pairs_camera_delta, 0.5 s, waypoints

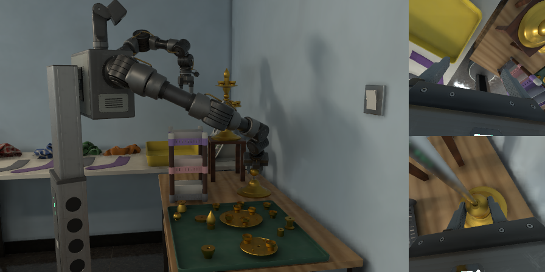R 238 168 1671, 4 65 76, 100 1 -6, 45. L -106 -223 2016, 0 99 16, 51 14 -85, 110. Base. Camera 545, 0 -99 -16

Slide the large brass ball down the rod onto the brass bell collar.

R: position x=+0 y=+17 z=+3 rotation rx=-0.1 ry=+0.1 rz=-0.1 grip=-10 | L: position x=+0 y=+0 z=+0 | base forward=+0 left=+0 turn_left=+0.0
